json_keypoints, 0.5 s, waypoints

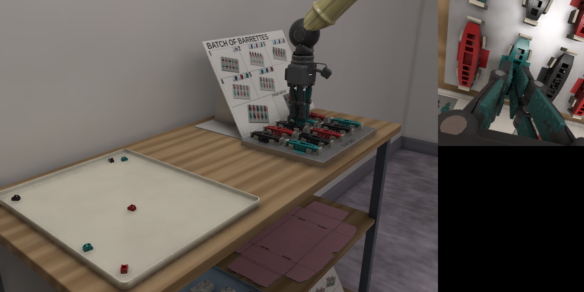R 656 -610 54, 0 0 -100, 10 99 0, 9. Base. Camera 157 535 411, 53 -77 -35, -82 -57 -1
{"arm": {"points": [656.0, -610.1, 173.9, 655.0, -624.7, 53.9, 657.9, -596.2, 53.9]}, "base": [0.0, 0.0, 0.000]}

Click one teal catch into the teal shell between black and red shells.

{"arm": {"points": [655.3, -610.4, 177.0, 653.9, -632.2, 57.0, 658.2, -588.7, 57.0]}, "base": [-0.1, 0.0, -0.001]}
